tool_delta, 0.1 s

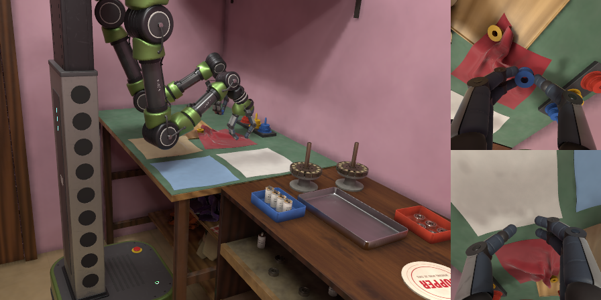R 99 557 1686, 0 100 0, -95 0 -32, 30, tips 0 -24 145, 12 23 146, -12 23 147. L 11 533 1968, -1 100 0, 49 1 87, 23, tips 0 20 145, 12 -20 146, -12 -20 147. Base. Camera 1445, 2 35 94, 100 -6 0

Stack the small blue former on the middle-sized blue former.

R500500500500500500499t500500500i500500500m500500500 L460529492500499502485t500488496i500509497m500511497 B500500500
